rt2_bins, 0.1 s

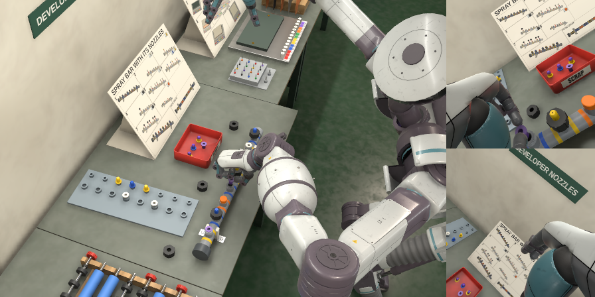R 682 -195 501, 0 0 -100, 100 0 0, 119, tips 21 -14 152, 30 130 154, 6 130 155. L 643 101 105, 7 -2 -100, -97 25 -7, 6, tips 25 -38 133, 27 -72 136, 9 -55 80. Base. Camera 605 1161 1398, 4 -68 -73, -99 -10 4

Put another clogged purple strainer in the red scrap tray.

0 128 128 128 128 128 128 0 128 128 128 128 128 128 128 128 128 128 128 129 128 128 128 255 128 128 128 128 128 128 128 128 128 128 128 128
